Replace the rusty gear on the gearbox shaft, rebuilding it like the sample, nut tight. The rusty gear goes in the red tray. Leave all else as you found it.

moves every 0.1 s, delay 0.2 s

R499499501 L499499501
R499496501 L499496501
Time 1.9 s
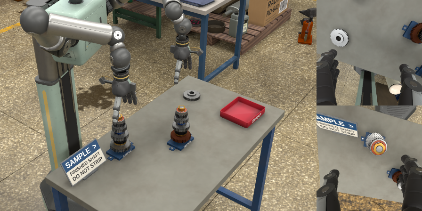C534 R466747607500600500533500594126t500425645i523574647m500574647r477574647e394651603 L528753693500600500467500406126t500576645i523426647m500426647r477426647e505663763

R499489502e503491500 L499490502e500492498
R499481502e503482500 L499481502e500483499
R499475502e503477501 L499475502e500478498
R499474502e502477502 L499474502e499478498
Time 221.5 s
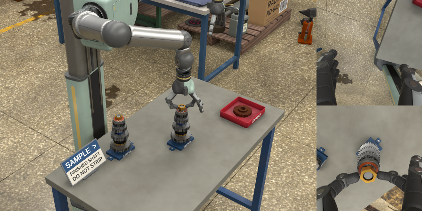C534 R527763633500600500594500534037t500470628i523590639m500525630r477584642e463665606 L576737783500600500457500410126t500576645i523426647m500426647r477426647e532656841

R499500500501446499500t500501500r500511492e503491505
R499500500501446499500i500509493r500507494
R498499500500446500500r500504496
R498499500500446500500i500504496e502500501
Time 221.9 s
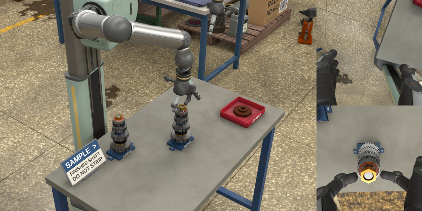C534 R527763633500600500549500587042t500469628i523596635m500529630r477599632e463661608 L576737783500600500457500410126t500576645i523426647m500426647r477426647e532656841

R498500500500446500500i500503497
R498500499500446499500i500503497e501502500
R498499500500447499500
R498500500500447500500
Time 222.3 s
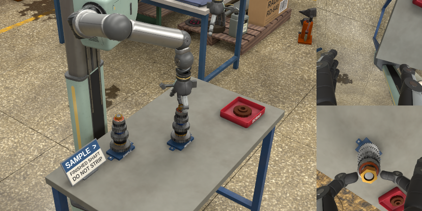C534 R527763633500600500471500596041t500470628i523599632m500528630r477602629e464660608 L576737783500600500457500410126t500576645i523426647m500426647r477426647e532656841

R498499500500447500500e501504499
R499499500500447500500
R498500499500447500500
R499499499501447499500e501501500
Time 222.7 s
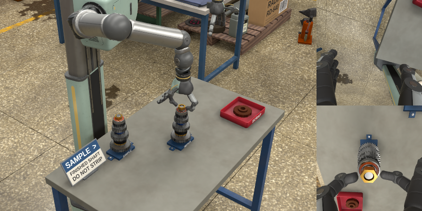C534 R526763633500600500411500545041t500470628i523600632m500528630r477602629e463660608 L576737783500600500457500410126t500576645i523426647m500426647r477426647e532656841

R499499499501447499500i500504496
R499499499500446500500e502500501
R499499500500445500500e502503500
R499500500500446499500
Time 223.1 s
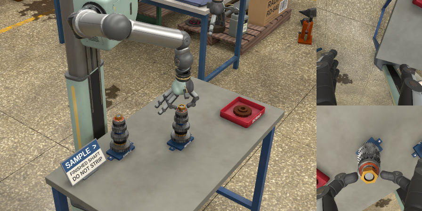C534 R526763632500600500406500467041t500470628i523600632m500528630r477602629e463660608 L576737783500600500457500410126t500576645i523426647m500426647r477426647e532656841

R499500499500448499500e501501500
R499499500500447500500e502502500
R498499500500446500500
R499500500500446500500
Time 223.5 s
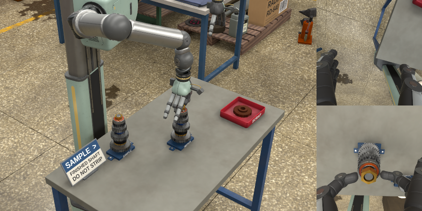C534 R527763632500600500458500409041t500470628i523600632m500528630r477602629e463660608 L576737783500600500457500410126t500576645i523426647m500426647r477426647e532656841

R499499500500449500500
R499499500501469500500
hold
R499500500500499500500
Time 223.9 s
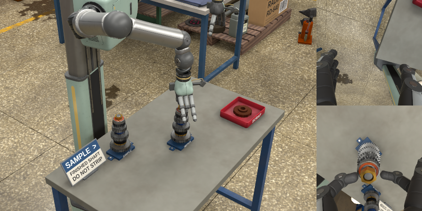C534 R527763632500600500532500405041t500470628i523600632m500528630r477602629e464658609 L576737783500600500457500410126t500576645i523426647m500426647r477426647e532656841

hold
R499499500t500502500i500503497m500499500
Rt500506500m500495500
R498499500500501499500t500509500m500492500
Rt500511500m500489500
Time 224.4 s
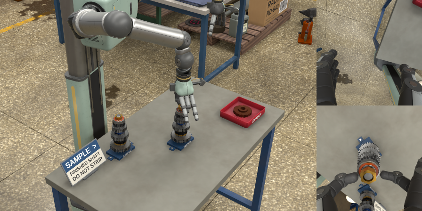C534 R527763632499600500535500406041t500470628i523600632m500528630r477602629e464658610 L576737783500600500457500410126t500576645i523426647m500426647r477426647e532656841

R499499500500501500500t500500499i500503497m500498500
Rt500503498i500501499m500493496r500498502
R499500499500504500500t500508495i500499501m500485491r500496504
R498500499500522500500t500513493i500496503m500480487r500494505
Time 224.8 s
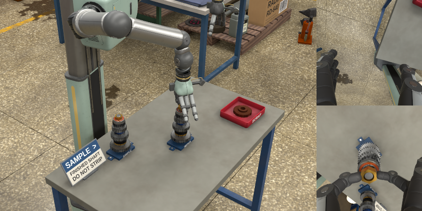C534 R527763633500600500534500406027t500476629i523599633m500521631r477602629e464658609 L576737783500600500457500410126t500576645i523426647m500426647r477426647e532656841

R498499500500541500500i500495504m500482490r500494505e500506498
R498499500500551500500t500515493i500494504m500479489r500494505
R498499500500552500500i500494504r500493505
R499499500500554500500t500515493i500495503m500478489r500493505
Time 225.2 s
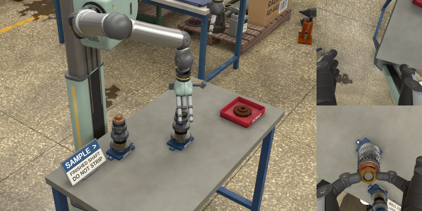C534 R526763633500600500493500400023t500478628i523594636m500519628r477596634e463660608 L576737783500600500457500410126t500576645i523426647m500426647r477426647e532656841

R499499500500554500500i500494504m500478488r500493504
R499500500500554500500i500494504r500493504e501507498
R499500500500554500500m500477487r500493504
R499500500500554500500i500498501r500493504
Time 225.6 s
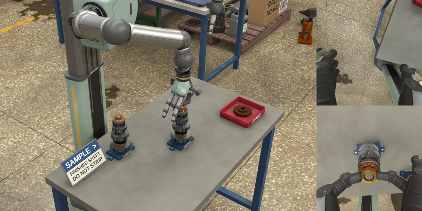C534 R526763633500600500423500437023t500479628i523588641m500519629r477588640e463664606 L576737783500600500457500410126t500576645i523426647m500426647r477426647e532656841

R499500500500554500500r500493504
R499500500500554500500e501499501
R499500500500554500500i500499500
R499500500500555500500e502502501
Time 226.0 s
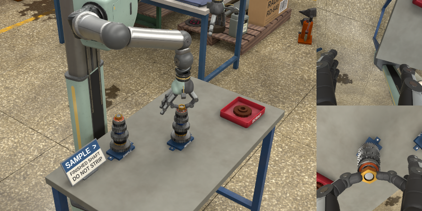C534 R526763633500600500401500512023t500479628i523584643m500519629r477581644e462666606 L576737783500600500457500410126t500576645i523426647m500426647r477426647e532656841

R500500500500554500500i500498501e502500501
R500500500499554500500i500496502e504497503
R500500500499554500500
R500500500500554500500e502500501
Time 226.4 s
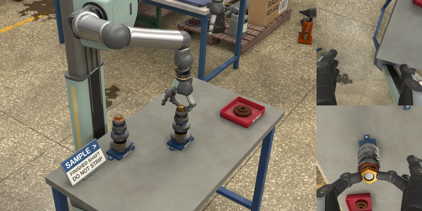C534 R526763633500600500440500580023t500479628i523583643m500519629r477579645e463666606 L576737783500600500457500410126t500576645i523426647m500426647r477426647e532656841

R500500500500553500500e502497502
R500500500500554500500
R500500500500555500500e502504500
R500500499500553500500e504497503
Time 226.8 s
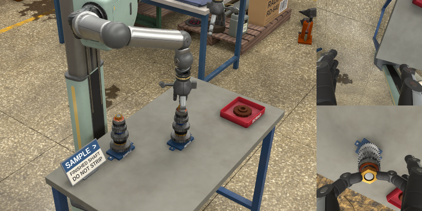C534 R526763633500600500517500598023t500479628i523580645m500519630r477579645e462667605 L576737783500600500457500410126t500576645i523426647m500426647r477426647e532656841

R500500499499553500500
R500500499499554500500e503502501
R500500499500554501500e504497503
R500500499500554501500
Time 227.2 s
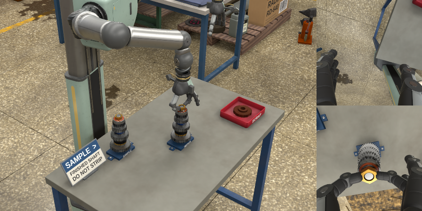C534 R526763633500600500577500564023t500479628i523580645m500519629r477579645e463667606 L576737783500600500457500410126t500576645i523426647m500426647r477426647e532656841

R500500499500550500500e502504500
R500500499500531500500
R500500499500512500500
hold
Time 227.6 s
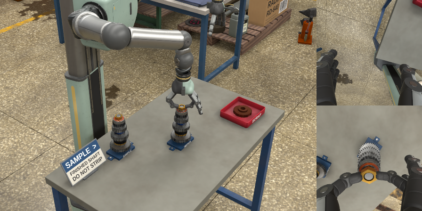C534 R527763633500600500600500490023t500479629i523580645m500519629r477579645e463667605 L576737783500600500457500410126t500576645i523426647m500426647r477426647e532656841

hold
R499500500500500500500
hold
hold
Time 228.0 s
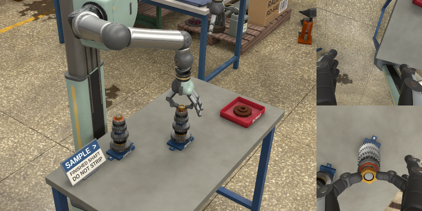C534 R527763633500600500598500479023t500478629i523580645m500519629r477579645e463667605 L576737783500600500457500410126t500576645i523426647m500426647r477426647e532656841

hold
R499499500500500500500
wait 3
Ri500499500m500478488
R499500499500499500500t500507496m500489495
R500500499500498500500t500499500i500501500m500499500
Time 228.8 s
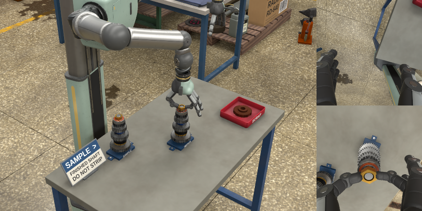C534 R527763633500600500598500479023t500479629i523580645m500519630r477579645e462667605 L576737783500600500457500410126t500576645i523426647m500426647r477426647e532656841

R500500499500498501500i500501500m500501500
hold
R499500499500499500500t500500499m500501500
R499500499500495500500t500499500m500502500
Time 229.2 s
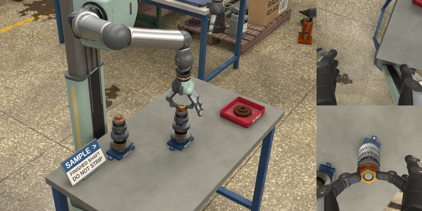C534 R527763633500600500598500481026t500476629i523580645m500520630r477579645e463667606 L576737783500600499457500410126t500576645i523426647m500426647r477426647e532656841

R499500499500478500500t500495500i500503499m500506500r500503499
R499499500500460500500t500492501i500512493m500507500r500513493
R498499501501450499500t500492501i500516490r500517489e501492503
R498499501501446500500t500496500i500514490m500504501r500515490
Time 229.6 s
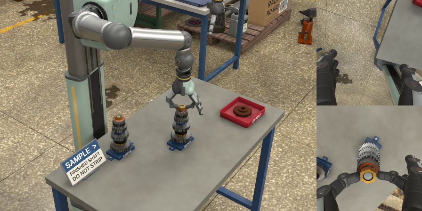C534 R527763633500600500600500503032t500474629i523582644m500523630r477581644e463667606 L576737783500600500457500410126t500576645i523426647m500426647r477426647e532656841

R498499500500447500500t500500499i500512491
R499499500500447499500t500502500i500508493r500508493e503491505
R498500500500446500500r500505495
R498499500500446500500i500502498
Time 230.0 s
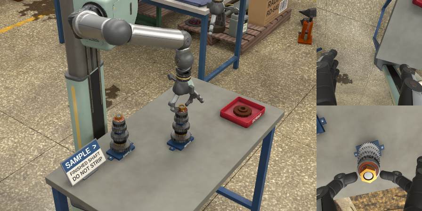C534 R527763633500600500560500580041t500469628i523600631m500528631r477598633e463662607 L576737783500600500457500410126t500576645i523426647m500426647r477426647e532656841

R498500500501447500500r500503497
R498500500501448499500i500502498r500502499e501501500
R498499500500448499500i500504496
R498499500500447500500e502500501
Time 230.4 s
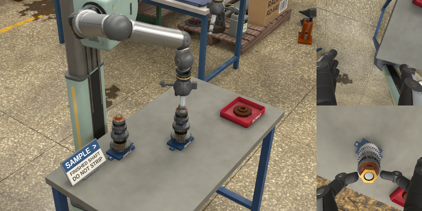C534 R527763633500600500493500600040t500470629i523599632m500528631r477602629e464660608 L576737783500600500457500410126t500576645i523426647m500426647r477426647e532656841

R498499500500447500500i500503498
R498500499500447500500
R499499499500446499500i500504496e501504499
R499499500500447499500
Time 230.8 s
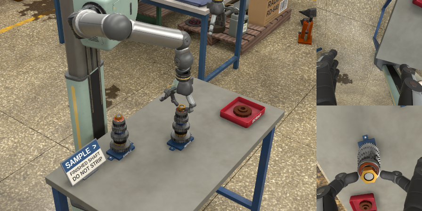C534 R526763633500600500424500565040t500470629i523599632m500528631r477603629e464660608 L576737783500600500457500410126t500576645i523426647m500426647r477426647e532656841

R498500499500446500500i500502498
R499499499500446500500e502503500
R499499500501446500500
R498500500501447500500e501502500
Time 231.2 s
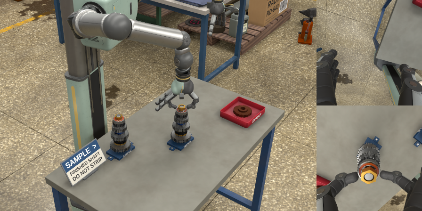C534 R526763633500600500402500480040t500470629i523602629m500528631r477603629e464660608 L576737783500600500457500410126t500576645i523426647m500426647r477426647e532656841

R499499499500447499500
R499500499500447499500
R499499500500446499500e502502500
R499499501500447500500
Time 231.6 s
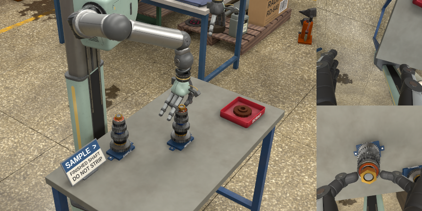C534 R526763632500600500438500422040t500470629i523603629m500528631r477603629e463660608 L576737783500600500457500410126t500576645i523426647m500426647r477426647e532656841

R499500500500446500500
R499500499501450500500
R499499500501469500500
hold
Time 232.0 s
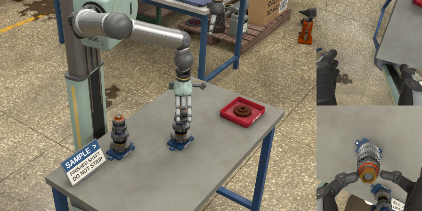C534 R527763632500600500521500402040t500470629i523603629m500528631r477603629e464658609 L576737783500600500457500410126t500576645i523426647m500426647r477426647e532656841

R499499500500498499500
R499499500
hold
R499499500500501500500t500502500m500498500
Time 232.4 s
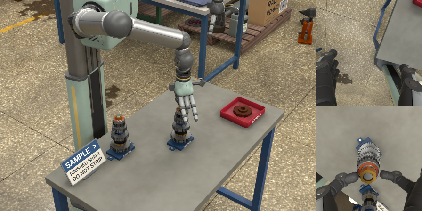C534 R527763632500600500531500405040t500470629i523603629m500528631r477603629e464657609 L576737783500600500457500410126t500576645i523426647m500426647r477426647e532656841

Rt500506500m500495500
R498500500500501500500t500509500m500491500
R498500500t500511500m500489500
R499499500500501500500t500502498i500499501m500495497r500499501
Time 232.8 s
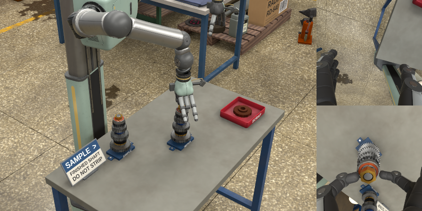C534 R527763632500600500530500405035t500473629i523603629m500525631r477603629e464657609 L576737783500600500457500410126t500576645i523426647m500426647r477426647e532656841

Rt500505496i500495504m500489494r500497503
R499500499500505500500t500510492i500494505m500482487r500494505
R499499499500522500500t500513492i500494505m500481488r500492506
R498498500500541500500t500516492i500494505m500479488r500493505
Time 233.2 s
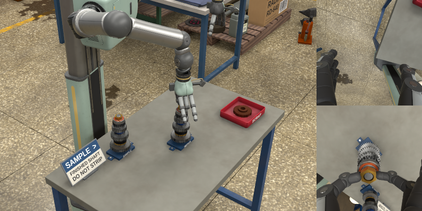C534 R527763633500600500528500404024t500477629i523600631m500519629r477601631e464658609 L576737783500600500457500410126t500576645i523426647m500426647r477426647e532656841

R498498500500550500500i500494505r500494505
R499498500500552500500i500493505m500478488r500493504
R499499500500555500500i500493504r500493504
R499499500500555500500i500493504r500493504
